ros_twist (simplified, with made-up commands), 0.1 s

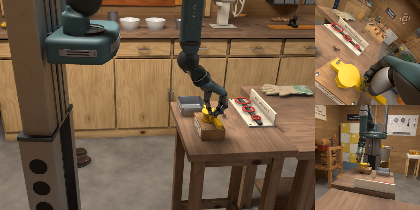R 507 70 111, 0 0 -100, 99 12 0, 6, tips 15 36 124, 21 57 126, 4 56 125. Base. Camera 309 -1074 667, -1 91 -42, 100 2 3

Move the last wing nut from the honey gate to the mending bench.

twist: {linear: {x: 0.001, y: 0.000, z: 0.035}, angular: {x: 0.00, y: 0.00, z: 0.00}}
gripper: {position: 0.000}
thumb: {thumb_x: 0.000, thumb_y: 0.000, thumb_z: 0.000}
index: {index_x: 0.000, index_y: 0.000, index_z: 0.000}
middle: {middle_x: 0.000, middle_y: 0.000, middle_z: 0.000}
cmd_vel: {linear: {x: 0.000, y: 0.000}, angular: {z: 0.00}}
